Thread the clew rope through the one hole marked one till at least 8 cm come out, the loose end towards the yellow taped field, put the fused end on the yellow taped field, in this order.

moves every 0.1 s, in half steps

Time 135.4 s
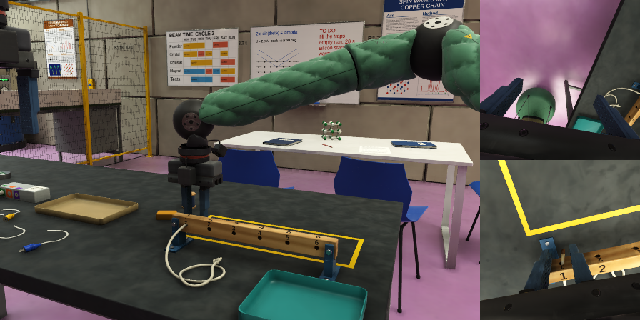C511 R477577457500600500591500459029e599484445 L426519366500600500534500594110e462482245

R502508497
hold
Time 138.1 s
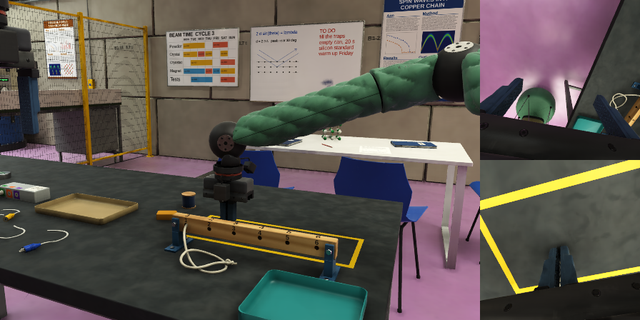C511 R494589473500600500591500459004e614494451 L426519366500600500534500594110e462482245

hold
R502496497500500500526
hold
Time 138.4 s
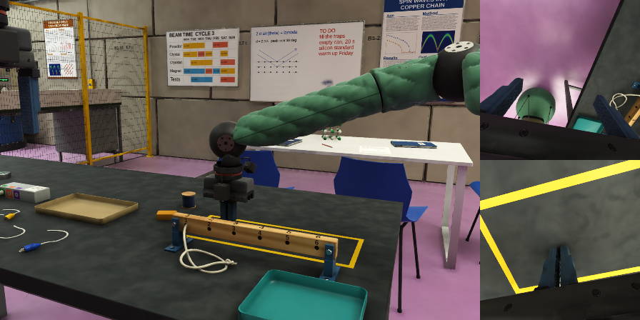C511 R494589473500600500591500459004e614494451 L426519366500600500534500594110e462482245

hold
hold
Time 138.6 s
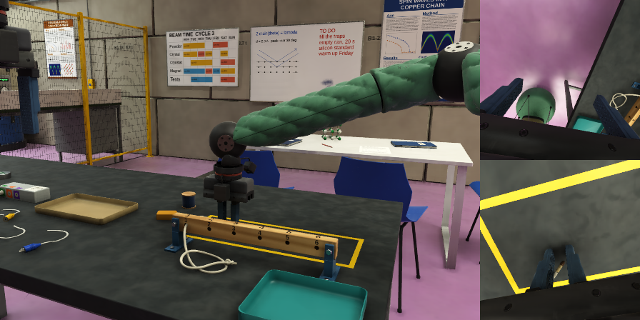C511 R494589473500600500591499459029e614494451 L426519366500600500534500594110e461482245

hold
hold
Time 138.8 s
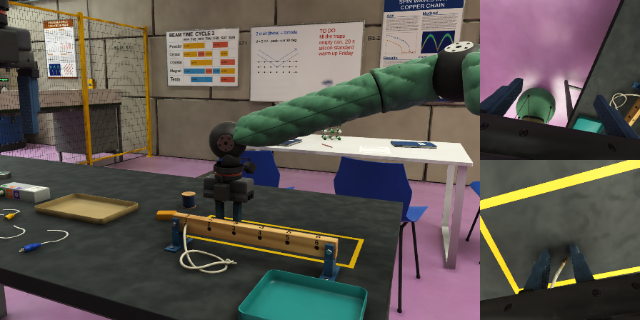C511 R494589473500600500591499459030e614494451 L426519366500600500534500594110e462482245

R501494498
R501488498
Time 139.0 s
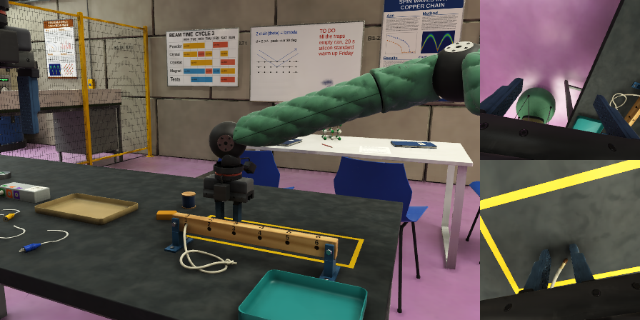C511 R494589473500600500591499459030e614494451 L426519366500600500534500594110e462482245

R503478500502500501507
R503458500
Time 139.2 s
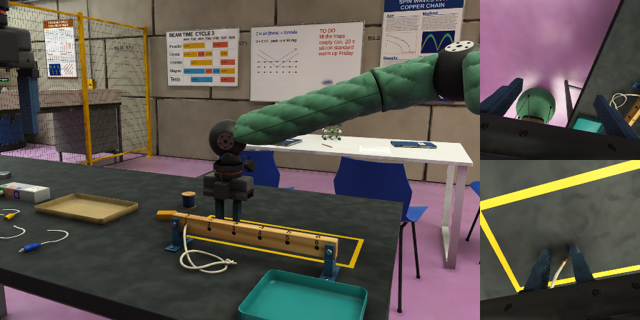C511 R494587474500600500591500459030e614494450 L426519366500600500534500594110e461482245

R504440501500500500516
R506422505
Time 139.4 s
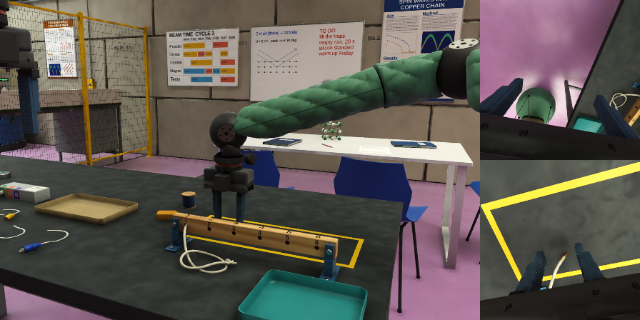C511 R494582474500600500591500459046e616492450 L426519366500600500534500594110e462482245

R507414511500500500504
R509408515
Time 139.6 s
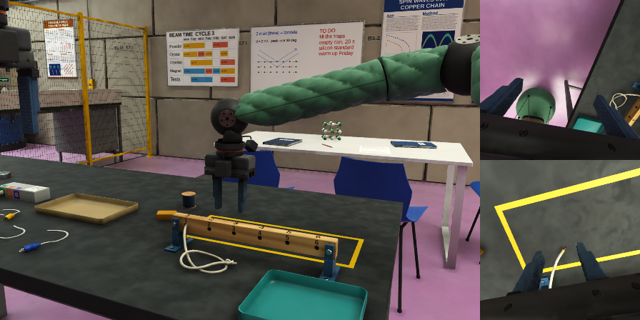C511 R495573475500600500591500459050e618490449 L426519366500600500534500594110e461482245

R509416515
R507432511
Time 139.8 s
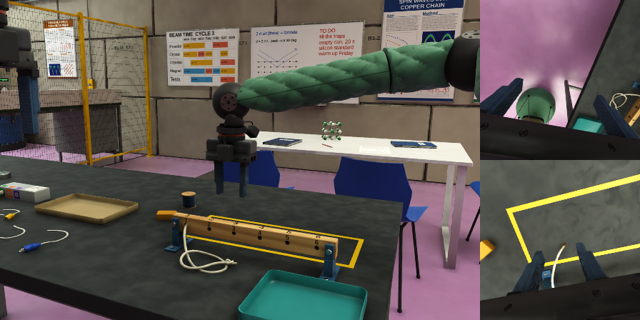C511 R496565477500600500591500459050e619488449 L426519366500600500534500594110e461482245

R505450507
R504474501
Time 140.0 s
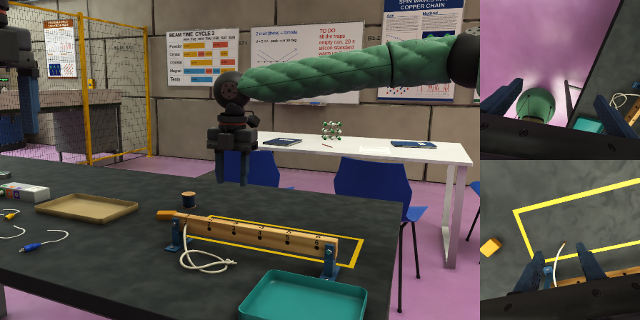C511 R496560478500600500591500459050e620487448 L426519366500600500534500594110e462482245

hold
hold
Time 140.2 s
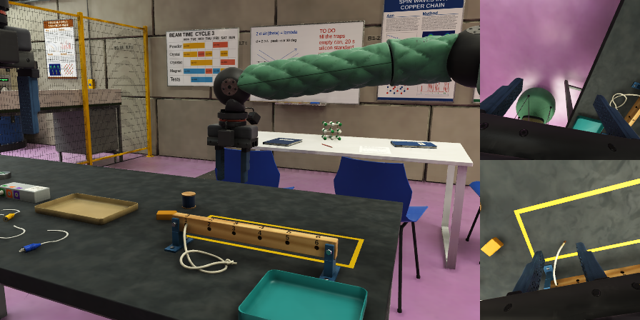C511 R496559478500600500591500459050e620487448 L426519366500600500534500594110e462482245

hold
hold
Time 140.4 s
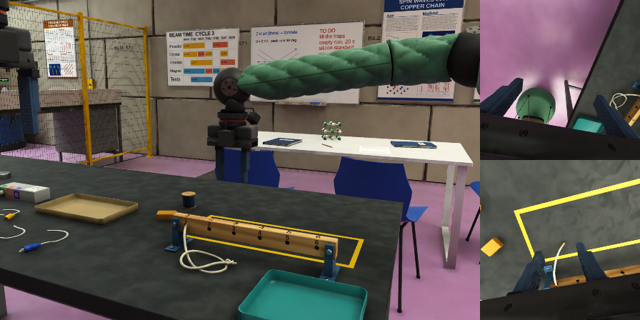C511 R496559478500600500591500459050e620487448 L426519366500600500534500594110e462482245

hold
hold
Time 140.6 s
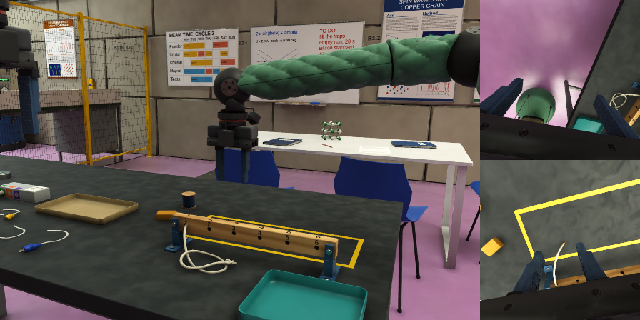C511 R496559478500600500591500459050e620487448 L426519366500600500534500594110e462482245

hold
hold
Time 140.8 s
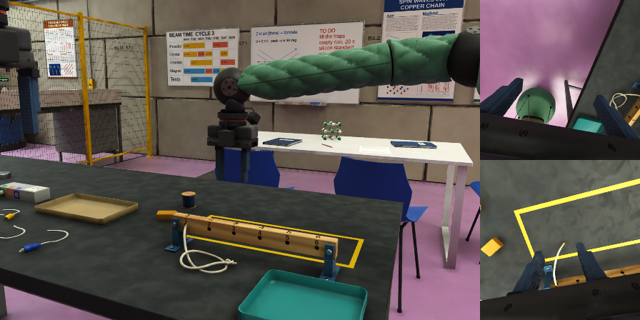C511 R496559478500600500591500459050e620487448 L426519366500600500534500594110e462482245

done
